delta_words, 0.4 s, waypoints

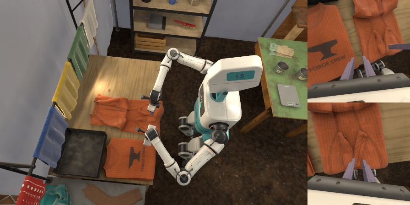R 73 1445 655, 0 100 -1, 38 1 93, 28. L 36 1388 437, -5 97 25, 25 -22 94, 31. Base. Camera 2304, 5 89 45, 100 -6 0

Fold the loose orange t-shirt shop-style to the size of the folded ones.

R right 1 down 30 near 3 tipaway 1 cw 2 L right 0 B500500500
